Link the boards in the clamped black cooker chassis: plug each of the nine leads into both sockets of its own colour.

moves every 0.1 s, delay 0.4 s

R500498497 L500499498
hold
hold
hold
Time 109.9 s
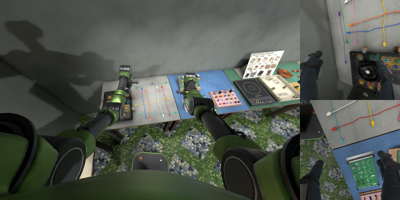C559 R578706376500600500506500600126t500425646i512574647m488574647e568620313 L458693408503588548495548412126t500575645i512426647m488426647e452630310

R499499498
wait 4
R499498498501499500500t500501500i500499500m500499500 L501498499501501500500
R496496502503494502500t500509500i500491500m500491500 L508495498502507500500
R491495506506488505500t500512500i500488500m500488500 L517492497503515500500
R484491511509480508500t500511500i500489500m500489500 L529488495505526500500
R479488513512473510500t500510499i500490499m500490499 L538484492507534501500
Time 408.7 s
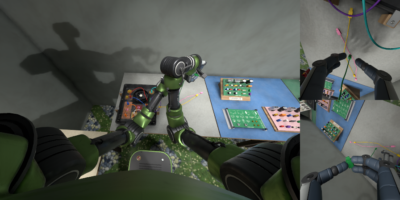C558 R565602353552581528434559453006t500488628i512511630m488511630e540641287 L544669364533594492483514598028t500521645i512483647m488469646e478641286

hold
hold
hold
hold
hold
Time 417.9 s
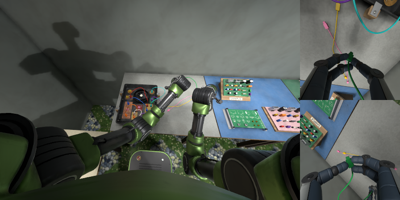C558 R593648344526592528431538438005t500488628i512511630m488510630e559654250 L551664372510599513480489597000t500509646i512489645m488501639e489635289

R489566508500499533500 L506436495509507517500
R493553505499500520500 L506449494506504510500
R495540502500500510500 L505463495
R497523500 L502478496
hold
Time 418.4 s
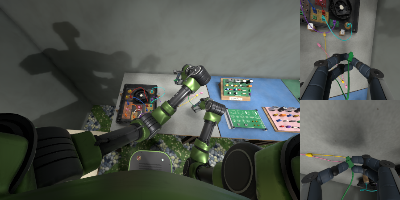C558 R588682347466589531432499427005t500488628i512511630m488510630e558655241 L549632374475591535508466594000t500509646i512489645m488501639e500627290

L499496498
hold
hold
Rt500504498i500496498m500497499
Rt500499500i500501499m500502500 L499498499
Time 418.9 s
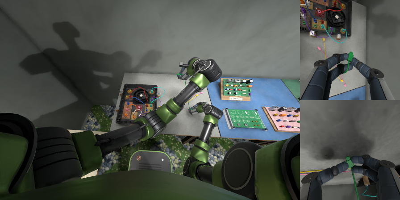C558 R586695348454584530433490427005t500488628i512511631m488510630e558655242 L551620373471587539512463592000t500509646i512489645m488501639e505622290

Rt500493501i500506500m500508501
Rt500492502i500508500m500509501
Rt500492501m500509501
Rt500496501m500506501
Rm500502500
hold
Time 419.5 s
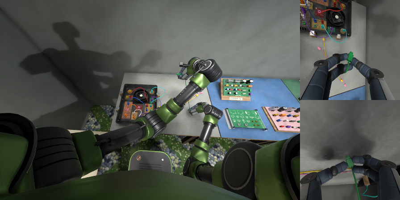C558 R586695348454584530433490427012t500485628i512514630m488513630e558655242 L551620373470587539512463592000t500509646i512489645m488501639e505621290

R502495497
R507488494
R508475492496503498500
R503461494491508495500
R497453497487513492500
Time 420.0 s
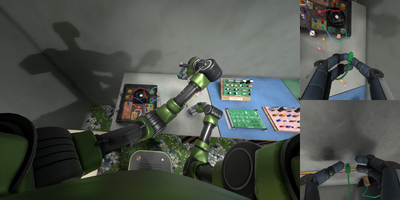C558 R586696348454584530433490427023t500479630i512519631m488520631e558655242 L551620373471587539512463592000t500509646i512489645m488501639e505621290

R490453501486515491500
R488460503487513492500
R489469503490510494500
R492479502494506496500
hold
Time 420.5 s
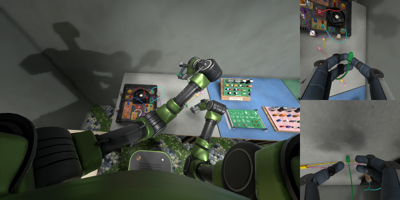C558 R588683346462589525425487435023t500479630i512519631m488520631e559655244 L551620373471587539512463592000t500509646i512489645m488501639e505621290

hold
hold
hold
R499499499
Rt500503502i500497501m500497501
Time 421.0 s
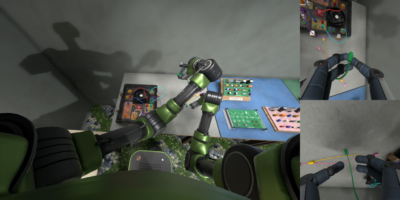C558 R585673347472594519417486445023t500479630i512519631m488520631e561654252 L551620373471587539512463592000t500509646i512489645m488501639e506621290

hold
Rt500503502m500497501
Rt500503502i500497501m500497501
Rt500503502i500497501m500497501
Rt500503502i500497501m500498501
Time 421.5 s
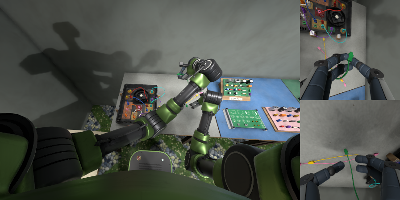C558 R585672347472594519417486445021t500480631i512519631m488519631e561654252 L551620373471587539512463592000t500509646i512489645m488501639e506621290

Rt500503502i500497501m500499502
Rt500503502i500497501
Rt500502502i500497501m500501502
Rt500500503i500497501m500501502
Rt500499503i500497501m500502502
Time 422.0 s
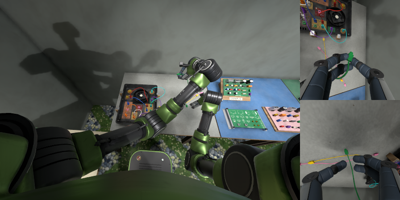C558 R585672347472594519417486445013t500485634i512514633m488515633e561654252 L551620373471587539512463592000t500509646i512489645m488501639e505621290

Rt500498503i500497501m500502502
Rt500497503i500497501m500502502
Rt500496503i500497501m500502502
Rt500496503i500497501m500502502
Rt500496503i500497501m500502502
Rt500496503i500498501m500502502
Rt500496503m500502502
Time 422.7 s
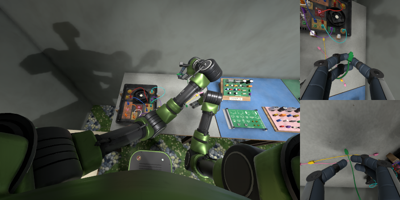C558 R585673347472594519417486445012t500484639i512509635m488518637e561654252 L551620373471587539512463592000t500509646i512489645m488501639e506621290

Rt500496503i500500502m500502502
Rt500496502i500501502m500502502
Rm500502502
Ri500502502m500502502
Ri500502502m500502502
Ri500502502m500502502
Ri500502502m500503502
Ri500502502
Ri500502502m500503501
Ri500502502m500503501
Ri500502502m500503501
R499500500499500500500i500505504m500503502
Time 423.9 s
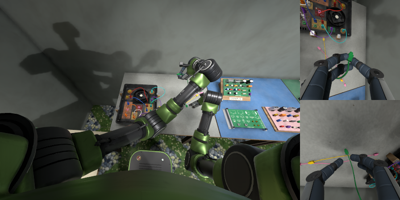C558 R585673347472594519417486445026t500475645i512510641m488526644e561654252 L551620373471587539512463592000t500509646i512489645m488501639e506621290

R498508504497500497500
R496518510494500493500
R493529516488501486500
R491536520483502481500
R489537521484502481500
R488535520488501486500
R488528516494500492500
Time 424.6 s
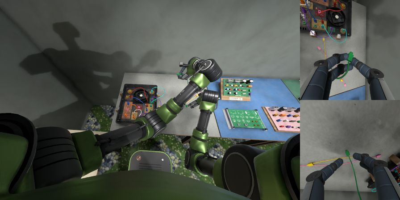C558 R585675348474595516417487446031t500475645i512515646m488531647e561654254 L551620373471587539512463592000t500509646i512489645m488501639e505621290

R488521511
R491511506
R495505502
hold
hold
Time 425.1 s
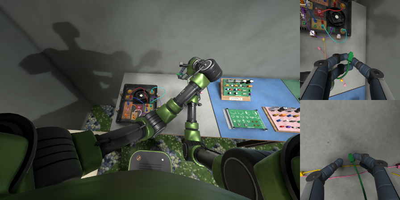C559 R581690356496600497414495449032t500475645i512516646m488531647e560652264 L551620372471588538512463592000t500509646i512489645m488501639e506621290

hold
hold
Rt500519499i500480491m500486501
Rt500521497i500478489m500478494
Rt500521496i500479489m500477493
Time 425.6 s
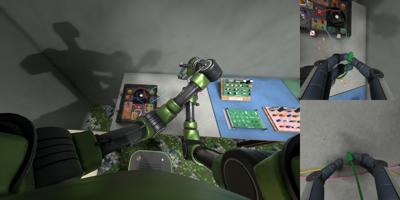C558 R579693358497600497414496449032t500475645i512516646m488531647e560651265 L551620372471587539512463592000t500509646i512489645m488501639e506621290

Rt500522493i500480487m500477491
Rt500524491m500482493
Ri500479487
Rt500521491
Rt500520492i500476486
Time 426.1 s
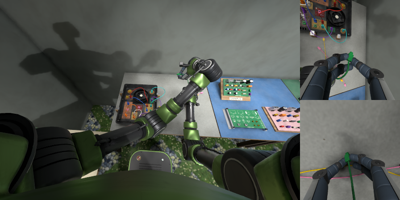C558 R579693358497600497414496449006t500485646i512507642m488510642e560652265 L551620372471587539512463592000t500509646i512489645m488501639e506621290

hold
hold
R495485497 L490497497
R490469494 L480496495500500499500
R484449492502499502500 L466494492501498492500
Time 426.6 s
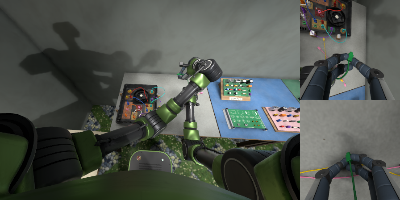C558 R579693358497600497414496449000t500489647i512509643m488497637e560652265 L551620372471587539512463592000t500509646i512489645m488501639e506621290

R479436489503497505500 L457493490502497485500
R473429485505494508500 L452492489502496478500
R467430481506493510500 L451493489500495475500
R458437476507491512500 L451495489498495474500
R450445473508490514500 L451497490496495474500
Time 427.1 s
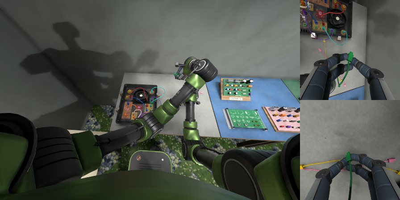C558 R576682356496600498414495448000t500489647i512509643m488497637e559651265 L544619371475589539510462592000t500509646i512489645m488501639e502625289

R443456468509489516500 L450499490495495475500
R437466466510489516500 L449501490493494475500
R432478464510489516500 L449504489491494476500
R429488464509489516500 L449507489490494477500
R428502467509490516500 L449509489489493479500
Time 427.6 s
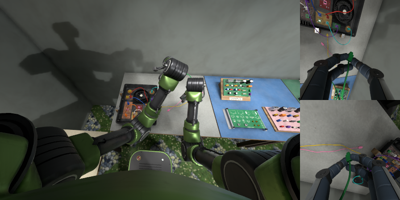C558 R560656348479598507422488438000t500488647i512508642m488496637e558652265 L525617367506593537489464593000t500509646i512489645m488501639e487636288

R429516471508490516500 L449512489487493480500
R434533478508491514500 L450514489486492482500
R441547485507492512500 L452516489486492484500
R448559491505495509500 L453518490486491486500
R456564496503497507500 L454519490487491488500
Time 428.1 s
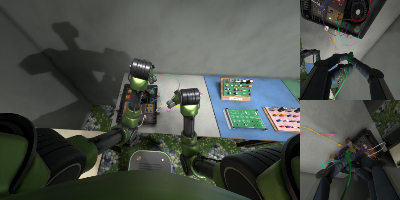C558 R531649334457589516436482425000t500488647i512508642m488496637e557654252 L505620363535590527471483594000t500509646i512489645m488501639e470643288

R468557498 L458519491489491491500
R478545499501499502500 L463517492492493495500
R487532500 L471514493
R492522499 L479509494498498499500
R496513499 L488505496
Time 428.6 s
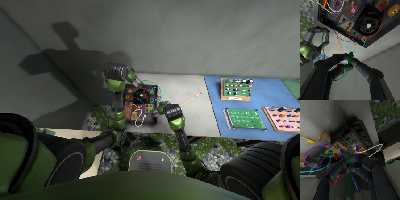C558 R508670330444581518446480418000t500488647i512508642m488496637e562654233 L485627358552584515458510590000t500509646i512489645m488501639e456647284

L494502497
hold
hold
hold
hold
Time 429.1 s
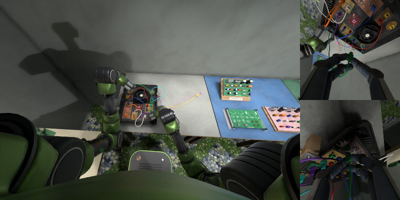C558 R503681330443580518447480418000t500488647i512508642m488496637e564654231 L475632356555583513454516587000t500509646i512489645m488501639e450649279

hold
R501499500 L501500499
hold
hold
R501500499
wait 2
R498504498501501499500
R496507498502502499500
R495508498502503499500
R496506499501505500500
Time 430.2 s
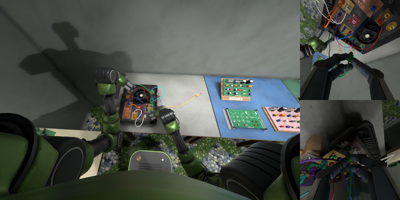C558 R503682330443580518447480418000t500488647i512508642m488496637e564654231 L475632356554583513454516587000t500509646i512489645m488501639e450650278

R497505499500506500500
R498504499500508500500
R499503499500509500500
R500503498500508499500
R500504499500499498500
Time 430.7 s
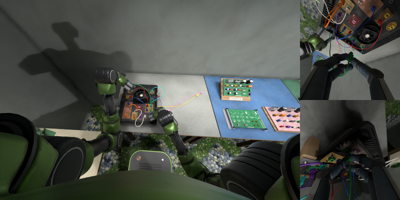C558 R502684330444580520444482419000t500488648i512508642m488496637e565654230 L475632356554583513454516587000t500509646i512489645m488501639e450650279

R501504499499488498500
R501505500499481498500
R501505500500481497500
R501506499500493497500
R500508498499506497500
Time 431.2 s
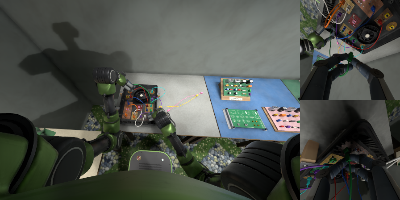C558 R501685330447580527436482425000t500488648i512508641m488496637e566654231 L475632356554583513454516587000t500509646i512489645m488501639e450650279

R500510498499510497500
R500511498499507497500
R501513498499502497500
R502515498499499498500
R502516498499498499500 L501499500
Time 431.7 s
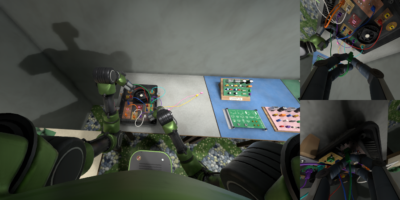C558 R501685330446582517449484415000t500488647i512508641m488496637e564654232 L475632356554583513454516587000t500509646i512489645m488501639e450650279

R502514499m500497499
Rm500496498
Rm500494498
R503508499m500492497
R504503499m500491496
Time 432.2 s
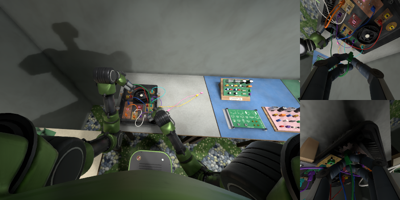C558 R501687330449583521444486419000t500488647i512507639m488496637e565654233 L475632356554583513454516587000t500509646i512489645m488501639e450650279

R504503499
hold
Rm500500499
Rm500501499
Rm500502499
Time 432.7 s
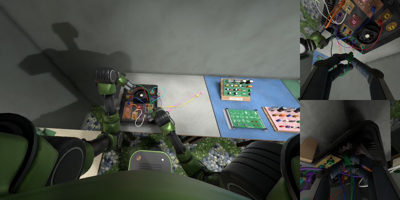C558 R501687330449584521444486418000t500488648i512507639m488495637e565654233 L475632356555583513454516587000t500509646i512489645m488501639e450650279

hold
hold
R502505499499497499500m500499500
R502507499500496499500
R502508499500501499500
